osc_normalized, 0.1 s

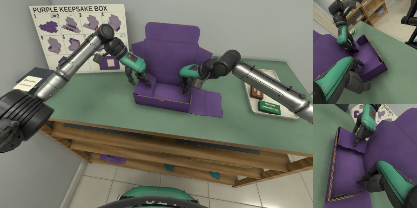R 536 -96 47, 10 -1 -99, 69 72 6, 0, tips 13 42 124, 17 53 126, 6 45 62, -10 43 56, -22 42 50. L 547 106 56, -1 0 -100, 14 99 0, 32, tips 15 -25 124, 15 -100 125, 7 -44 74, -10 -40 66, -21 -39 59. Base. Head 3 47. Camera 118 4 470, 61 3 -79, 5 -100 0

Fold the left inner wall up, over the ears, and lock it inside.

[0.000, 0.000, 0.000, 0.000, 0.000, 0.000, 1.00, 0.000, 0.000, 0.000, 0.000, 0.000, 0.000, 0.000, 0.000, 0.000, 0.000, 0.000, 0.000, 0.000, 0.000, 0.000, 0.000, -0.009, -0.002, 0.005, 0.000, 0.000, 0.45, 0.000, -0.011, -0.004, 0.000, 0.000, 0.000, 0.000, 0.000, -0.006, 0.000, 0.000, 0.000, -0.002, -0.006, -0.010, 0.000, 0.000, 0.000, 0.000, 0.000]
